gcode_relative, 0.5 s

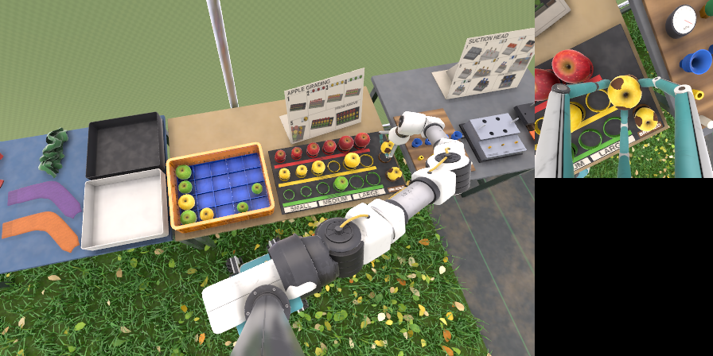R 350 -812 112, 8 -19 -98, -92 -39 -1, 57, tips 0 -34 198, 31 18 199, -29 18 199. Base. Camera 25 -37 1253, 33 -13 -93, -39 -92 -1

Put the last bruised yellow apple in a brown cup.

G91 G1 X-7.1 Y-7.9 Z-53.3 A0.0 B0.0 C0.0 S42.6
